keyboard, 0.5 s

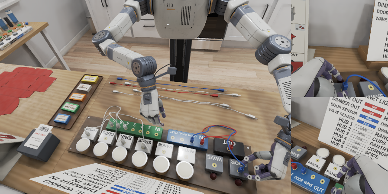R 5 542 342, 34 94 -5, -25 4 -97, 13, tips 15 27 124, 15 67 125, 7 44 74, -10 40 66, -21 39 59. L 282 619 168, -70 71 7, 10 1 99, 13, tips 16 -27 124, 16 -67 125, 6 -44 69, -10 -41 60, -22 -40 54. Base. Camera 1485, -9 75 65, 99 12 0

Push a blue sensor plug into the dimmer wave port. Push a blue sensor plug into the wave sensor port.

R> a60 r1 w90 i5 q1 j11 x1 L> d40 r77 w32 k1 e3 l14 thumb -1 -1 0 middle 0 0 3 ring 0 0 2 little 0 1 3
